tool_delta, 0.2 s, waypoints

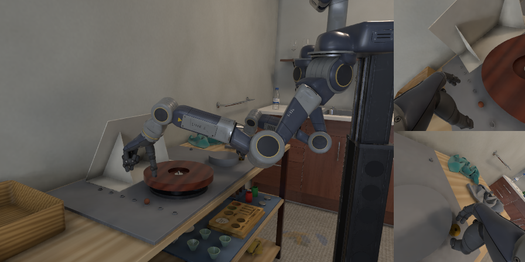R 233 416 1419, 0 100 0, -15 0 99, 43, tips 15 18 124, 23 76 125, 6 76 125, -10 40 66, -22 39 59. L -178 318 894, 0 100 0, 85 0 -53, 92, tips 15 7 124, 24 -101 126, 6 -101 125, -10 -40 66, -22 -39 60. Base. Camera 455, 0 20 98, 100 -1 0

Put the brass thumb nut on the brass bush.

R500500510500500500490t501505500i500499500m500498500r500500499l501500500 L500500500500500500501t500500500i500500500m500500500r500499500l501500499 B500500500
